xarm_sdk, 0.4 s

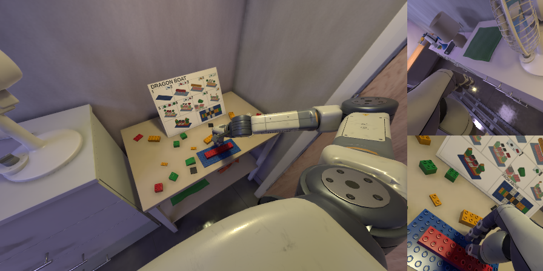R 461 -313 62, 0 0 -100, 100 1 0, 2, tips 15 38 125, 24 55 127, 7 56 126, -10 40 66, -22 39 60. L 323 242 522, -5 4 -100, -45 -89 -2, 96, tips 15 12 123, 21 -106 124, 4 -106 125, -13 -107 122, -28 -104 102. Base. Head -29 48. Camera 118 -39 601, 58 -33 -74, -49 -87 0
right.set_servo_cartesian([461.4, -313.1, 62.3, -179.9, -0.2, 90.7])
right.set_gripper_position(20)
right.move_thumb(14.8, 38.2, 125.3)
right.move_index(24.2, 55.2, 127.1)
right.move_middle(6.5, 55.6, 126.4)
right.move_ring(-9.7, 40.5, 66.1)
right.move_little(-21.7, 39.4, 59.7)
left.set_servo_cartesian([322.7, 241.9, 521.8, -179.0, 3.6, -27.0])
left.set_gripper_position(850)
left.move_thumb(15.0, 12.0, 123.1)
left.move_index(21.1, -105.7, 124.2)
left.move_middle(4.0, -106.2, 125.3)
left.move_ring(-12.6, -106.9, 121.5)
left.move_little(-28.2, -104.4, 102.2)
base.move(0.0, 0.0, 0.0)
head.move(-29.3, 48.1)

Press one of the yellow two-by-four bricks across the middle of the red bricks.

right.set_servo_cartesian([486.5, -312.7, 61.3, -179.9, -0.2, 94.8])
right.set_gripper_position(444)
right.move_thumb(14.8, 14.2, 124.3)
right.move_index(23.9, 79.8, 125.2)
right.move_middle(6.6, 79.3, 125.6)
right.move_ring(-9.7, 40.5, 66.2)
right.move_little(-21.5, 39.4, 59.8)
left.set_servo_cartesian([322.9, 241.9, 521.7, -179.0, 3.6, -27.0])
base.move(0.0, 0.1, 0.0)
head.move(-29.2, 48.1)
